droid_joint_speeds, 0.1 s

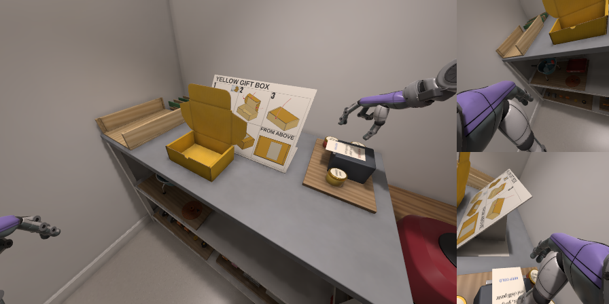R joints 101 93 -59 84 102 -59 -13, 489 -547 1026, 11 6 -99, 99 5 11, 70, tips 15 5 125, 24 90 126, 6 90 125, -10 40 66. L joints 24 72 19 144 66 -90 45, 372 291 950, -11 -1 -99, -99 0 11, 96, tips 15 12 123, 23 -106 124, 6 -106 125, -10 -40 66. Torso joints 379. Base. Head -17 38. Camera 185 -25 1271, 76 -22 -62, -28 -96 0

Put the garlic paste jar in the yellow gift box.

[-0.08, -0.24, 0.04, -0.72, -0.20, 0.15, 0.12, 0.25, 0.000, 0.000, 0.000, 0.000, 0.000, 0.000, 0.000, 0.000, 0.000, 0.000, 0.000, 0.000, -0.01, -0.01, 0.01, 0.00, 0.00, -0.01, 0.00, 0.00, 0.000, 0.000, 0.000, 0.000, 0.000, 0.000, 0.000, 0.000, 0.000, 0.000, 0.000, 0.000, 0.000, 0.000, 0.000, 0.00, 0.00, 0.00]
